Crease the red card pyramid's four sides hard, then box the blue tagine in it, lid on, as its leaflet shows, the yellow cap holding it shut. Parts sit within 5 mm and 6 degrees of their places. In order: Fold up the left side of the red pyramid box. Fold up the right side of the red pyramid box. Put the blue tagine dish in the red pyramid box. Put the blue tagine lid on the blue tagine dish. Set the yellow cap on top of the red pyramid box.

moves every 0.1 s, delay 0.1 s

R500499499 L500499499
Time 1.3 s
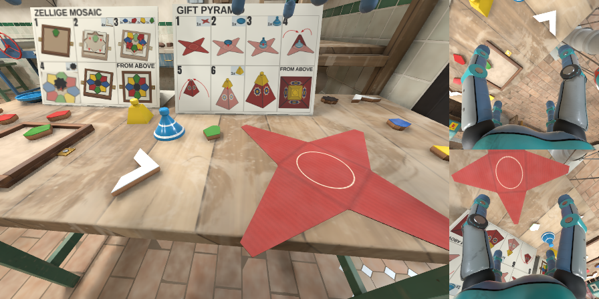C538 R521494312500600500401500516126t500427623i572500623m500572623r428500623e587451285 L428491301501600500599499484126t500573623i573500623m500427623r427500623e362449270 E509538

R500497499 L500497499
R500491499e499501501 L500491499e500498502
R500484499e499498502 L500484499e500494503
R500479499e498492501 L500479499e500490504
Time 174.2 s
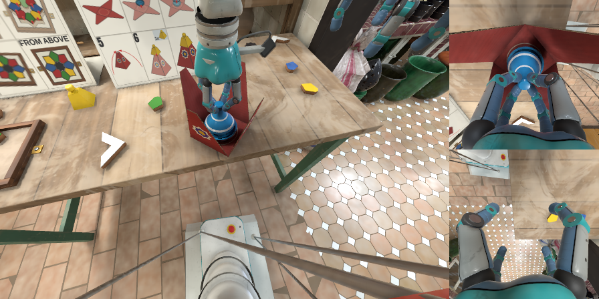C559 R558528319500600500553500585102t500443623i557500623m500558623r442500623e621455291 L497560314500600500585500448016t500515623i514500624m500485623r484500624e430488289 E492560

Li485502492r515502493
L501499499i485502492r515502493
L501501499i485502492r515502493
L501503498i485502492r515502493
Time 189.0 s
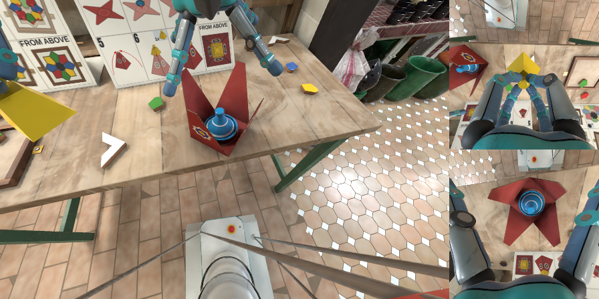C559 R496539314515599502421510561126t500397601i604500600m500604601r396500600e557467312 L441523283500600500448500415014t500513623i514500624m500486623r487500623e371462267 E492560

R499509499500493500500 Li486497493m499512494r514497493
R500507499500494500500 L500499499i486497492m499513493r514497492
R500504499 Li486497492m499513494r513497493
R500501499 Li486497492m499513494r513497493
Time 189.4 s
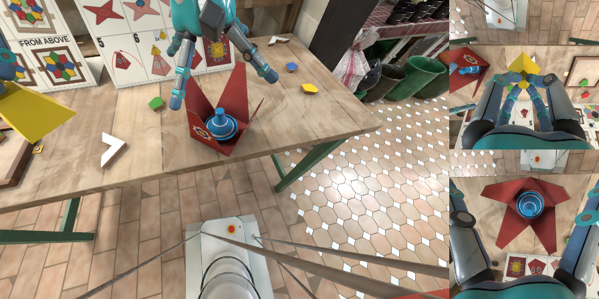C559 R496543314515599504416511553126t500397601i604500600m500604601r396500600e556469311 L441523283500600500448500415014t500513623i514500623m500486623r487500623e371462266 E492560

R500499499500500500500 Li486496493m499512494r513496493
Li486496493m499513494r513496493
Li486496493m499513494r514496493
Li486496493m499513494r514496493
Li486496493m499513494r514496493
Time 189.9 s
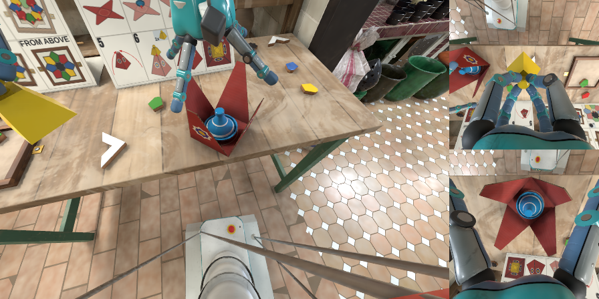C559 R496543314515599504416511553126t500397601i604500600m500604601r396500600e556469311 L441523283500600500448500415014t500513623i514500623m500485623r487500623e371462266 E492560

Li486496493m499513494r514496493
Li486496493m499513494r514496493
Li486496493m499513494r514496493
Li486496493m499513494r514496493
Li486496493m499513494r514496493
R500503499 Lt500491495i486496492m499513493r514496492
R500512499e497505499 Li486496492m499513493r514496492
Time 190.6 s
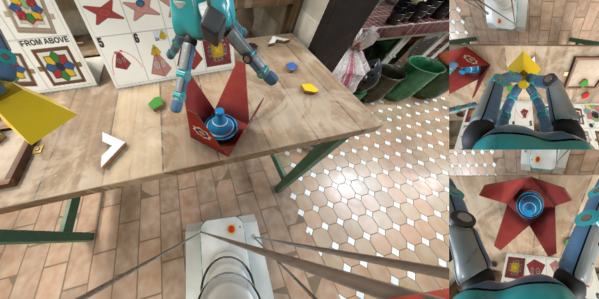C559 R496543314515599504416511553126t500397601i604500600m500604601r396500600e556469311 L441523283500600500448500415014t500513623i514500623m500485623r487500623e371462266 E492560

R500517499 Li486496493m499513494r514496493
R500517499 Li486496493m499511494r513496493
R502513500499500502500 Li486496493m499511494r513496493
R505507500499500504500 Li486496493m499512494r513496493
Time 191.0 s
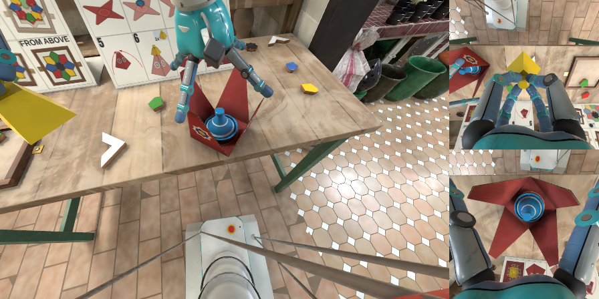C559 R496550314515599504416511553126t500397601i604500600m500604600r396500600e555472311 L441523283500600500448500415014t500513623i514500623m500486623r487500623e371462266 E492560

R507502501499500506500 Li486496493m499513493r514496493
R507501501499500506500 Li486495493m499513494r514496493
R505501500499500505500 Li486495493m499513494r513495493
R503501500499500504500 Li486495493m499512494r513495493
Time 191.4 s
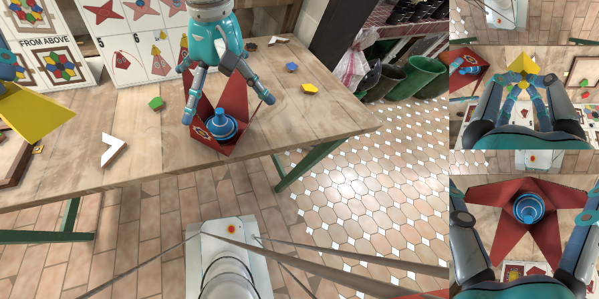C559 R498553315507600502415505553126t500397601i604500600m500604600r396500600e562475311 L441523283500600500448500415014t500513623i514500623m500485623r487500623e370462266 E492560

R501502500499500504500 Li486495493m499513494r514495493
R499503499499500504500 Li486495493m499513494r514495493
R499502499499500503500 Li486495493m499513494r514495493
Li486495493m499513494r514495493
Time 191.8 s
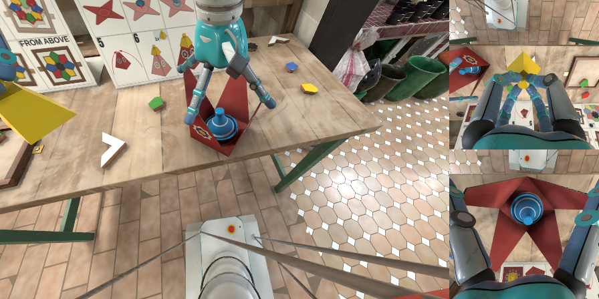C559 R498554315501600500415501553126t500397601i604500600m500604600r396500600e565476311 L441523283500600500448500415014t500513623i514500623m500485623r487500623e370462266 E492560

Ri502500498m500502498 Li486495493m499513494r514495493
Rt500498497i502500497 Li486495493m499513493r514495492
Rt500497497m500502497r498500498 Li486495493m499513493r514495492
Rt500504504i492500508m500501500r508500508 Li486495493m499513493r514495492
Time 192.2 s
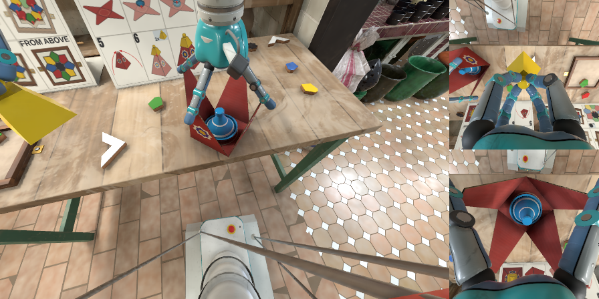C559 R498554315500600500415500553126t500395599i604500600m500604600r396500601e565476311 L441523283500600500448500415014t500513623i514500623m500486623r487500623e371462266 E492560

Rt500511509i493500507r513500510 Li486495493m499511494r513495493
Rt500512510i502500498r499500499 Li486495493m499511494r512495493
Rt500512509m500501499 Li486495493m499512494r513495493
Rt500498499i506500494m500497503r502500502 Li486495493m499513493r513495493
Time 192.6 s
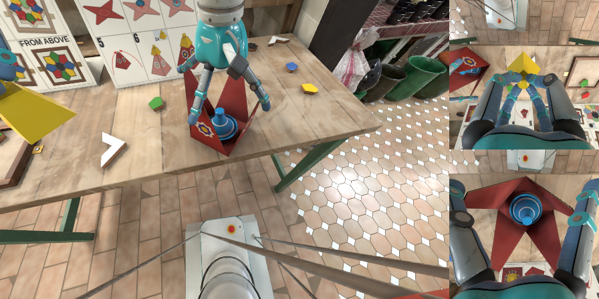C559 R498554315500600500415500553126t500406609i598500606m500604601r402500607e565476311 L441523283500600500448500415014t500513623i514500623m500485623r487500623e371462266 E492560

Rt500497498i499500501m500494506r511500509 Li486495493m499513493r513495493
R499499499r511500509 Li486495493m499513494r513495493
Rt500501500i496500504m500496504r508500506 Li486495493m499512494r513495493
R499498499t500504502i496500504m500495505r507500505 Li486495493m499512494r513495493
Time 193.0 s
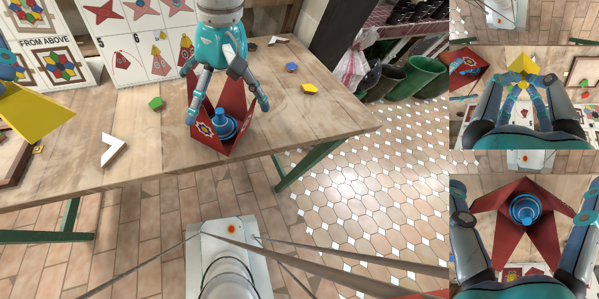C559 R498554315500600500415500553126t500405609i600500605m500598607r410500612e565477311 L441523283500600500448500415014t500513623i514500623m500485623r487500623e371462266 E492560

Ri494500504m500492505r504500501 Li486495493m499513494r513495493
R499498499t500508506i489500507m500490506r507500504 Li486495493m499513494r513495493
Rt500512509i490500507m500491505r510500506 Li486495493m499513494r513495493
Rt500512509i488500508m500490507r511500508 Li486495493m499512494r513495493
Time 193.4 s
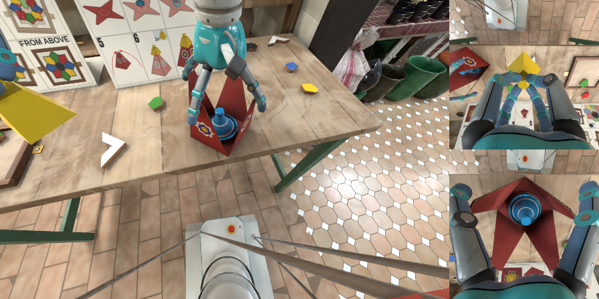C559 R497554315500600500415500553126t500414615i590500612m500588613r417500617e565477311 L441523283500600500448500415014t500513623i514500623m500485623r487500623e371462266 E492560

Rt500512508i488500508m500488508r512500506 Li486495493m499512494r513495493
R500499499500500501500t500512505i487500508m500488507r513500503 Li486495493m499513494r513495493
R500500499499500504500t500511503i487500506m500487505r515500501 Li486495493m499513494r513495493
R500501499498500507500t500508501i488500504m500488503r512500500 Li486495493m499513494r513495493
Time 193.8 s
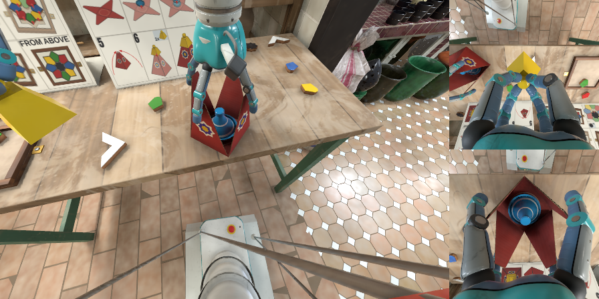C559 R497554315497600499415498553126t500429623i576500621m500575621r433500623e566477311 L441523283500600500448500415014t500513623i514500623m500485623r487500623e371462266 E492560

R501503499498500509500i490500502m500490502r511500500 Li486495493m499512494r513495493
R500503499498500510500i488500501m500486501r506500500 Li486495493m499512494r513495493
R500502499498500509500t500502500i487500500m500488500r504500500 Li486495493m499512494r513495493
R500501500499500508500t500508500i494500500m500495500 Li486495493m499513493r513496493
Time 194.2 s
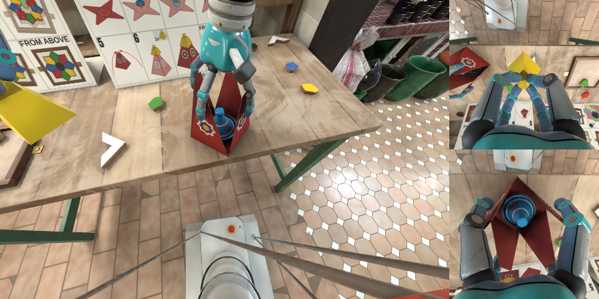C559 R497556315484599496416489553113t500433623i562500623m500560623r443500623e573480310 L441523283500600500448500415014t500513623i514500623m500485623r487500623e371462266 E492560

R500502500499499508500t500510500i495500500m500496500 Li486495493m499513493r513496493
R500502500498499507500t500502501i495500501m500495501r505500501 Li486495493m499512494r513496493
R501503499498500506500t500496500i499500500m500499500r501500500 Li486495493m499511494r513496493
R502503500498501507500t500503500i498500500m500499500 Li486495493m499511494r513496493
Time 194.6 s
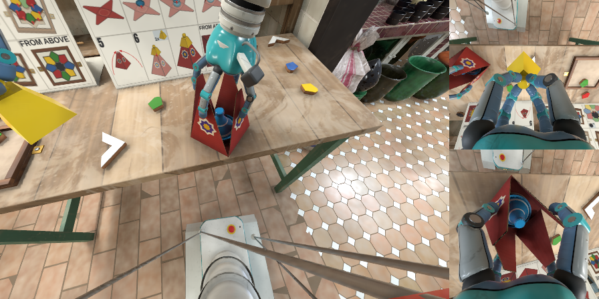C559 R497557315474596493417481553104t500439624i556500623m500555623r446500623e578484309 L441523283500600500448500415014t500513623i514500623m500485623r487500623e371462266 E492560

R503505500498500509500 Li486495493m499512494r513496493
R504506500498500510500t500504500i496500500m500496500r503500500 Li486495493m499513494r513496493
R505507500498500512500i499500500m500500499r499500500 Li486495493m499513494r513496493
R504507500497500512500t500503500i496500500m500496500r503500500 Li486495493m499513494r513496493
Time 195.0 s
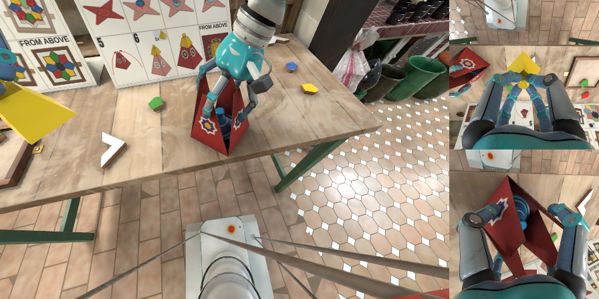C559 R498560315459591491421470554098t500443624i554500623m500554623r446500623e586489306 L441523283500600500448500415014t500513623i514500623m500485623r487500623e371462266 E492560

R504508500496500512500t500508500i491500500m500492500r508500500 Li486495493m499512494r513496493
R505508501497500513500t500501500i502500500m500502500r499500500 Li486495493m499512494r513496493
R505509501497500512500i504500500 Li486495493m499513494r513496493
R505510500497500512500 Li486495493m499513494r513496493
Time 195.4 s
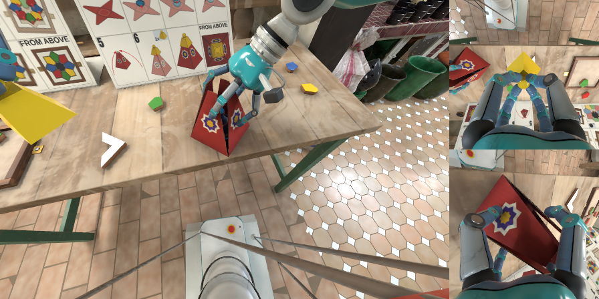C559 R499564315443581486428459556095t500446624i553500623m500553623r447500623e593496300 L441523283500600500448500415014t500513623i514500623m500485623r487500623e370462266 E492560

R505510500497500512500r497500500 Li486495493m499513494r513496493
R505509500498500511500 Li486495493m499512494r513496493
R504507500498500509500 Li486495493m499512494r513496493
R503504500499500507500 Li486495493m499512494r513496493
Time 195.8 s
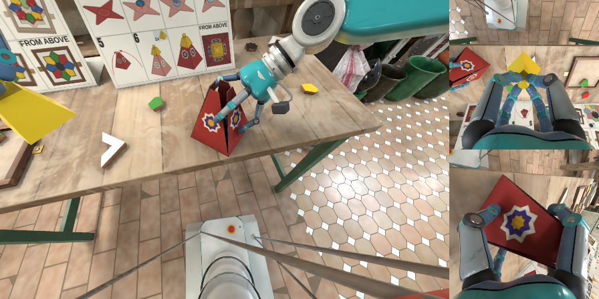C559 R501568316431570483435450557099t500444624i556500623m500556623r445500623e597504294 L441523283500600500448500415014t500513623i514500623m500485623r487500623e370462266 E492560

R501501500 Li486495493m498513493r513496493
Li486495493m498513493r513496493
R500499499 Li486495493m498512494r513496493
R500499499 Li486495493m498511494r513496493
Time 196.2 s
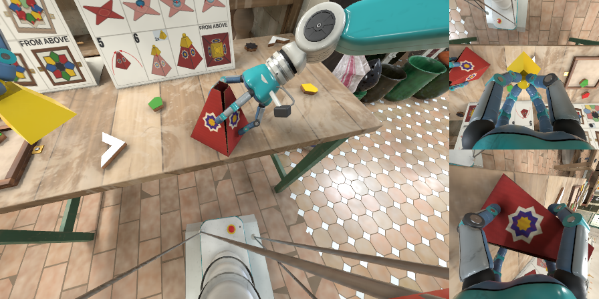C559 R501569316429568483437448557099t500444624i556500623m500556623r444500623e598506293 L441523283500600500448500415014t500513623i514500623m500486623r487500623e371462266 E492560

L502499500i486495493m498511494r513496493
L509499504i486495493m498512494r513496493
L518499510i486495493m498513494r513496493
L528500516i486495493m498513494r513496493
L535501520i486495493m498513494r513496493
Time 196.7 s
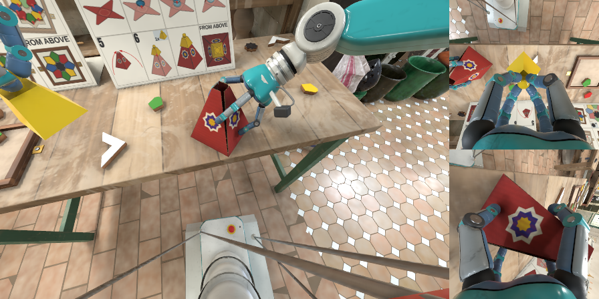C559 R501569316429568483437448557099t500444624i556500623m500556623r444500623e598506293 L447523286500600500448500415014t500513623i514500623m500485623r487500623e377463273 E492560

L540501522i486495493m498512494r513496493
L543501524i486495493m498512494r513496493
L544500525i486495493m498512494r513496493
L545500525i486495493m498513494r513496493
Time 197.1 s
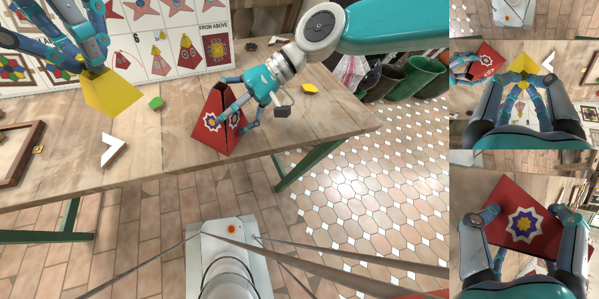C559 R501569316429568483437448557099t500444624i556500623m500556623r444500623e598506293 L465524296500600499448499415014t500513623i514500623m500485623r487500623e396466286 E492560

L544501524i486495493m498513494r513496493
L543501524i486495493m498512494r513496493
L542500523i486495493m498512494r513496493
L538500521i486495493m498512494r513496493
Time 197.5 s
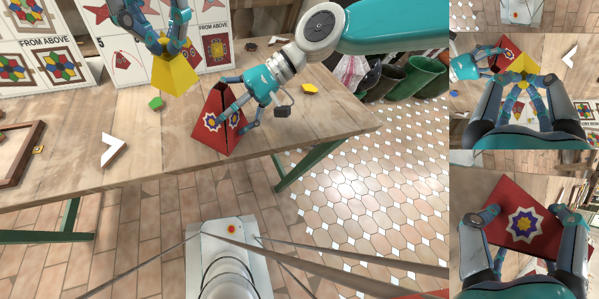C559 R501569316429568483437448557099t500444624i556500623m500556623r444500623e598506293 L484525307500600499448499415014t500513623i514500623m500485623r487500623e416467292 E492560

L529501516i486495493m498513494r513496493
L521503511i486495493m498513494r513496494
L512509506i486495493m498512494r513496493
L506513503i486495493m498512494r513496493
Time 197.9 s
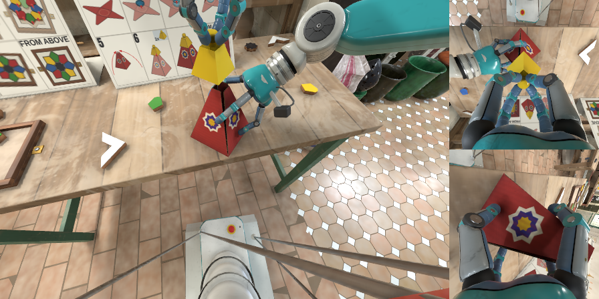C559 R501569316429568483437448557099t500444624i556500623m500556623r444500623e598506293 L496526314500600499448499415014t500513623i514500623m500485623r487500623e426468294 E492560

L502515501i486495493m498512494r513496493
L500514499i486495493m498513493r513496493
L500514499501500500500i486495493m498513493r513496493
L500513499i486495493m498512494r513496493
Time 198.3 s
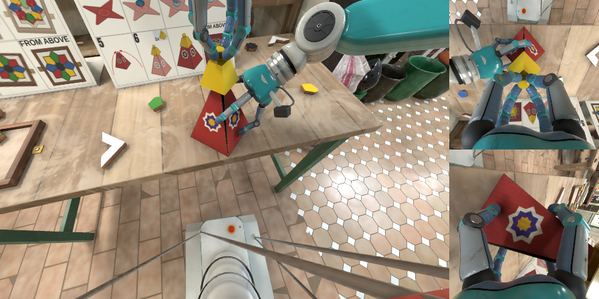C559 R501569316429568483437448557099t500444624i556500623m500556623r444500623e598506293 L497534315500600500448500415014t500513623i514500623m500486623r487500623e428472293 E492560

L500512499i486495493m498511494r513496493
L500509499i486495493m498511494r513496493
L500505499i486495493m498512494r513496493
Li486495493m498513494r513496493
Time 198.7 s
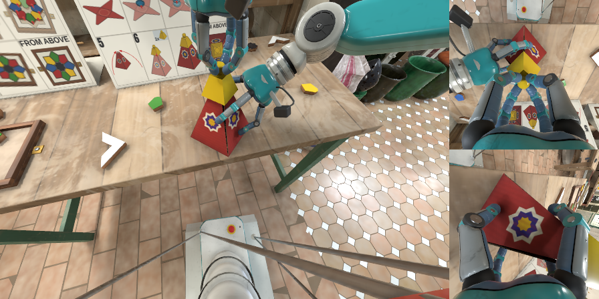C559 R501569316429568483437448557099t500444624i556500623m500556623r444500623e598506293 L497539315500600500448500415014t500513623i514500623m500485623r487500623e428475293 E492560

Li486495493m498513494r513496493
Li486495493m498513494r513496493
R502499500t500495500i505500500m500505500r495500500 Li486495493m498512494r513496493
R507499501t500487500i513500500m500513500r487500500e504497500 L500499499i486495493m498512494r513496493
R513499502t500480497i521500497m500521497r479500497 L500501499i486495493m498512494r513496493
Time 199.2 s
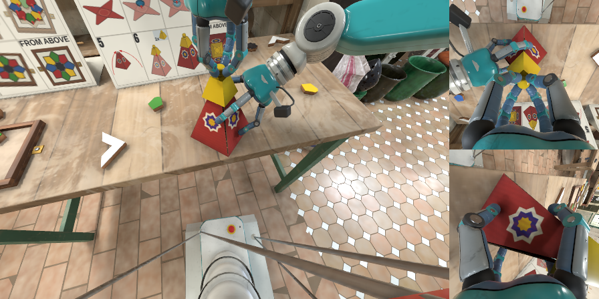C559 R502569316429568483437448557101t500443624i557500623m500557623r444500623e598506292 L497539315500600500448500415014t500513623i514500623m500485623r487500623e428475293 E492560

R515498503t500482495i521500494m500521494r479500494 L500502499i486495493m498513494r513496493
R515498503t500487495m500514495 L500501499i486495493m498513494r513496493
R515498502t500492497 L500501499i486495493m498512494r513496493
R515498503t500495498 L500501499i486495493m498512494r513496493
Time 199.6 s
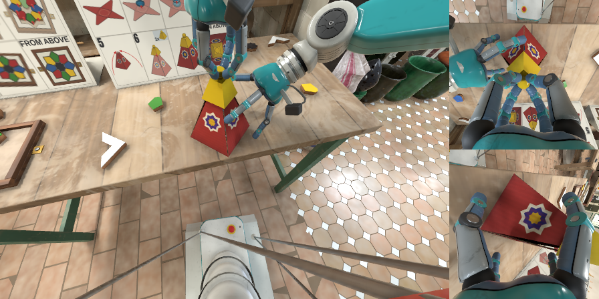C559 R508569317429568483437448557126t500421619i580500619m500580619r421500619e603505291 L497541315500600500448500415014t500513623i514500623m500485623r487500623e428476293 E492560

R515497503t500499499 L500501499i486495493m498512494r513496493
R515495503i501500500r499500500 L500501499i486495493m498513494r513496493
R517492503 L500501499i486495493m498513493r513496493
R520489504 L500501499i486495493m498513494r513496493
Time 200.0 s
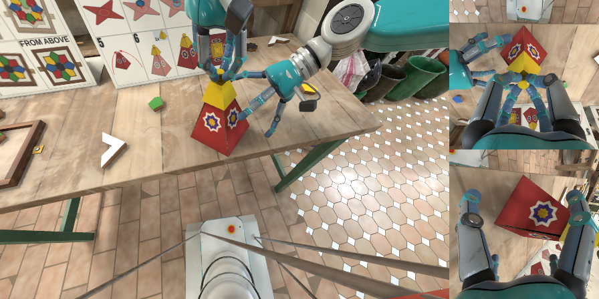C559 R514568319429568483437448557126t500418618i581500618m500581618r419500618e606504289 L497542314500600500448500415014t500513623i514500623m500485623r487500623e428476293 E492560

R526482506 L500502500i486495493m498513494r513496493
R530474507e522481496 L500502500i486495493m498512494r513496493
R531472507e522479495 L500502499i486495493m498512494r513496493
R528473507e519481494 L500502499i486495493m498512494r513496494
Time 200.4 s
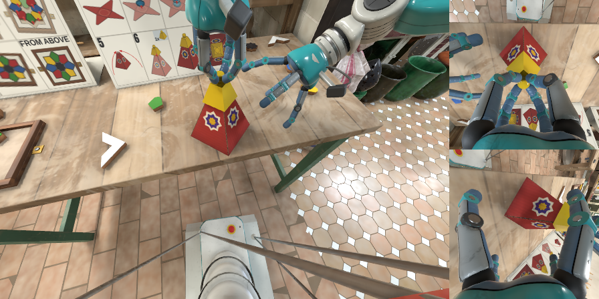C559 R525561321429569483437448558126t500418618i582500618m500581618r418500618e614498287 L497543315500600500448500415014t500513623i514500623m500486623r487500623e429477292 E492560

R521480504 Li486495493m498511495r513496494
R514486503 Li486495493m498511495r512496494
R507493501 Li486495493m498511495r513496493
Li486495493m498511495r513496493
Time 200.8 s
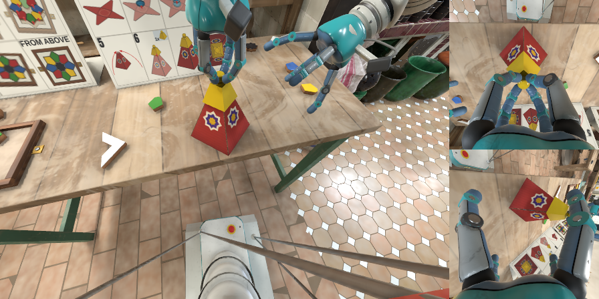C559 R535551324429569484437448558126t500418618i582500618m500581618r418500618e621491285 L497543315500600500448500415014t500513623i514500623m500486623r487500623e429477293 E492560

R500499500 Li486495493m498511495r512496494
Li486495493m498511495r512496494
Lt500494497i491497496m499507497r508497496
Lt500499499i498499499m500502499r502499499
Lt500501500i501500500m500499500r499500500
Lt500502500i502500500m500498500r498500500
Lt500503500i503500500m500496500r497500500
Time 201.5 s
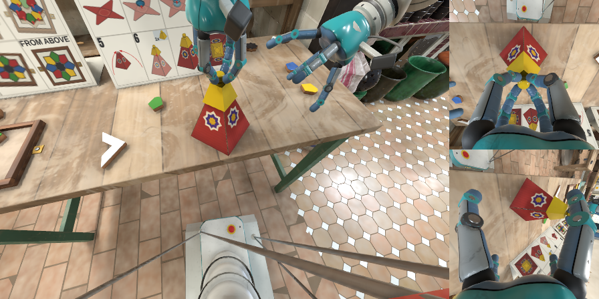C559 R535551324429568483437448558126t500418618i582500618m500581618r418500618e621491285 L497543315500600500448500415017t500514623i516500623m500484623r485500623e429477292 E492560

Lt500505500i506500500m500495500r494500500
Lt500511500i512500500m500489500r489500500
Li509500500m500491500
Lm500494500
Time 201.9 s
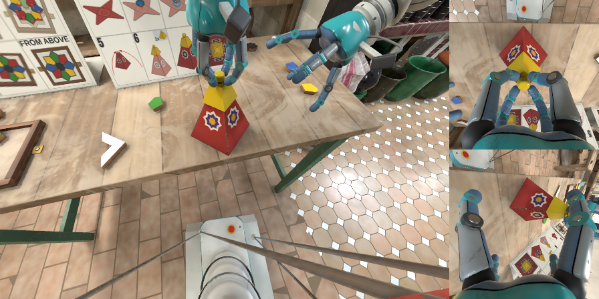C559 R535551324429568483437448558126t500418618i582500618m500581618r418500618e621491285 L497544315500600500448500415031t500522623i523500623m500477623r478500623e429477292 E492560

hold
hold
hold
R504494500 L501490499
R509488501 L501481499
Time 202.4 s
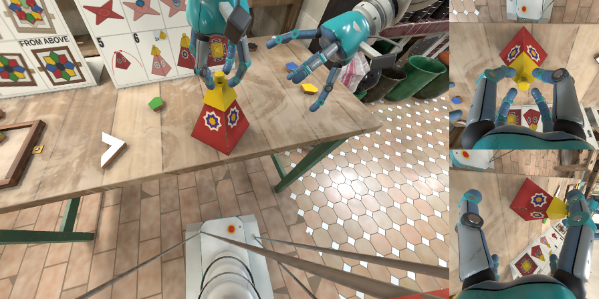C559 R535551324429568483437448558126t500418618i582500618m500581618r418500618e621491285 L497543314500600500448500415040t500526623i527500623m500473623r473500623e429476292 E492560

R515481503 L500472499
R518477503 L499467499
R519476503 L498467498
R518478503 L496471495
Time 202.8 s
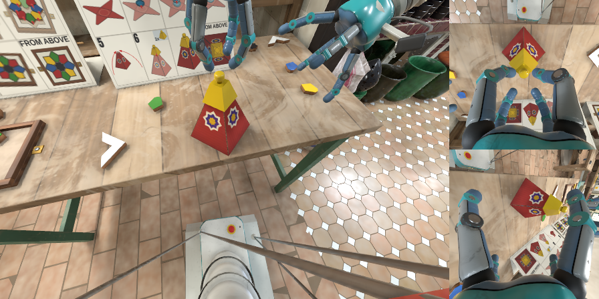C559 R542543326429568484437448558126t500418618i582500618m500581618r418500618e626485282 L497531315500600500448500415040t500527623i527500623m500473623r473500623e427469294 E492560

R513482503 L491476492
R509487501 L485480488
R504492500 L477485483
R501497499 L471488478
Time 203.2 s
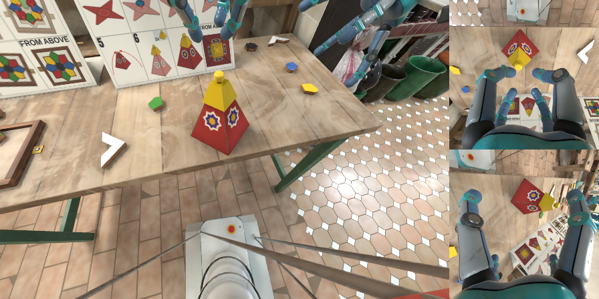C559 R547537327429568483437448558126t500418618i582500618m500581618r418500618e628482281 L493522312500600500448500415040t500527623i527500623m500473623r473500623e422465293 E492560

L465489474
L462489472
L461489471
L461489471
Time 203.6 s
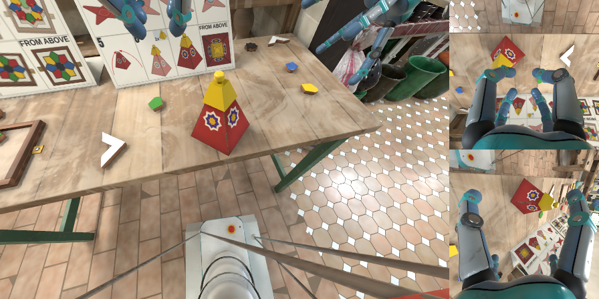C559 R548536327429568483437448558126t500418618i582500618m500581618r418500618e628482281 L476517300500600501448501415040t500527623i527500623m500473623r473500623e401462288 E492560

L465489473
L470491477
L478493483
L485495489
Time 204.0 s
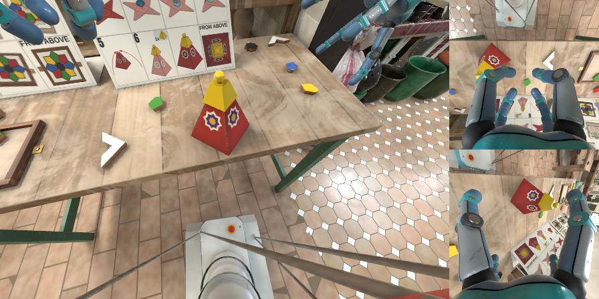C559 R548536327429568483437448558126t500418618i582500618m500581618r418500618e628482281 L463513290500600501448501415040t500527623i527500623m500473623r473500623e390459283 E492560

L493497494
hold
hold
hold
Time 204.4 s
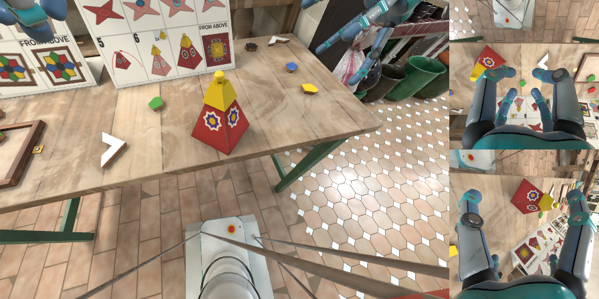C559 R547536327429568483437448558126t500418618i582500618m500581618r418500618e628482281 L458512287500600500448500415040t500527623i527500623m500473623r473500623e386459280 E492560

L500499499
hold
hold
hold
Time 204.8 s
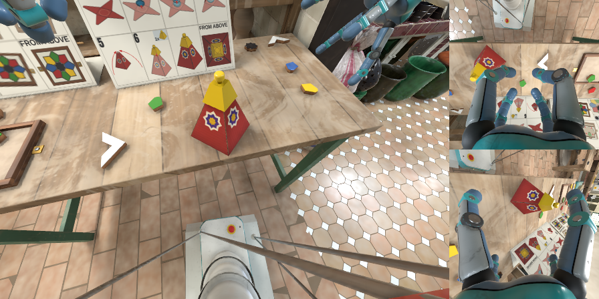C559 R547536327429568483437448558126t500418618i582500618m500581618r418500618e628482281 L458512287500600500448500415040t500527623i527500623m500473623r473500623e386459280 E492560

hold
hold
hold
hold
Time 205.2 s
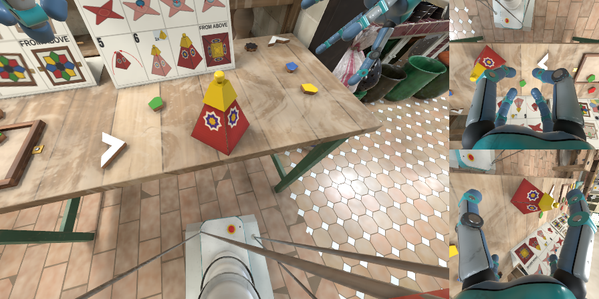C559 R547536327429568483437448558126t500418618i582500618m500581618r418500618e628482281 L458513287500600500448500415040t500527623i527500623m500473623r473500623e386459280 E492560

done
